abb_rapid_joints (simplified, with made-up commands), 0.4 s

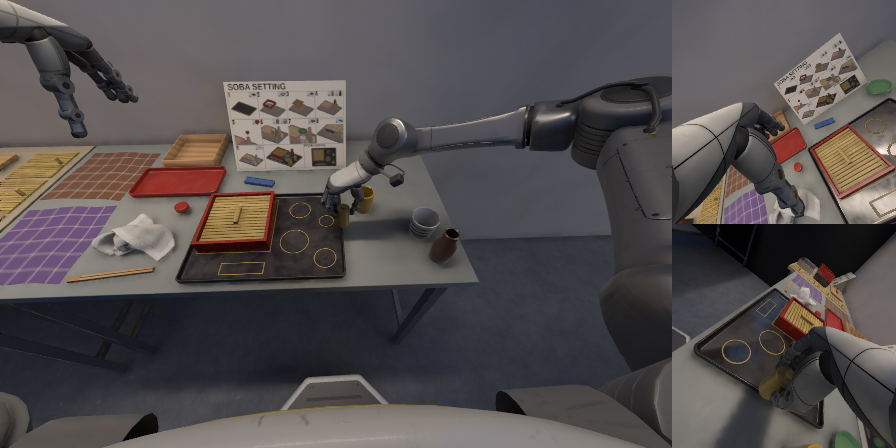R joints 85 52 -98 93 -51 38 124, 569 -45 916, -1 0 -100, 1 100 0, 29, tips 15 26 134, 25 72 136, 7 72 135, -11 67 131. L joints 55 82 -14 129 84 -98 56, 539 354 1213, 0 0 -100, -100 0 0, 104, tips 9 10 133, 25 -112 135, 6 -113 135, -11 -113 131. Torso joints 693. Base. Head -3 50. Camera 133 -3 1387, 64 -3 -77, -5 -100 0
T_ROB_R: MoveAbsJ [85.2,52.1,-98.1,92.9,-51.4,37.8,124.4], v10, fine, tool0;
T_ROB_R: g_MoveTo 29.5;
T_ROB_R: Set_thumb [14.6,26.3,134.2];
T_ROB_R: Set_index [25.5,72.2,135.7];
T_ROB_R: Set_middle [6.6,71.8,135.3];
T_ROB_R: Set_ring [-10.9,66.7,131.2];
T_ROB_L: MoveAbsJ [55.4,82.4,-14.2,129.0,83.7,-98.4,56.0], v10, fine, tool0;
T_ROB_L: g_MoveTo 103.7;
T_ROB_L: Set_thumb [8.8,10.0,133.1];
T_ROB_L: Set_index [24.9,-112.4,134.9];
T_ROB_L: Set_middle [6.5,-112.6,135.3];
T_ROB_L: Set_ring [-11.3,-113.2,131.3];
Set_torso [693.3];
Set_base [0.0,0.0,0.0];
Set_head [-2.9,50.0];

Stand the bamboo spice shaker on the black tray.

T_ROB_R: MoveAbsJ [85.5,44.2,-97.0,82.7,-49.0,39.9,122.7], v150, fine, tool0;
T_ROB_R: g_MoveTo 14.5;
T_ROB_R: Set_thumb [15.1,36.9,132.0];
T_ROB_R: Set_index [24.5,65.1,133.9];
T_ROB_R: Set_middle [6.5,68.7,134.4];
T_ROB_R: Set_ring [-10.9,66.6,131.2];
T_ROB_L: MoveAbsJ [55.4,82.4,-14.1,129.0,83.8,-98.4,56.0], v10, fine, tool0;
Set_base [-0.1,0.0,0.0];
Set_head [-2.8,50.0];
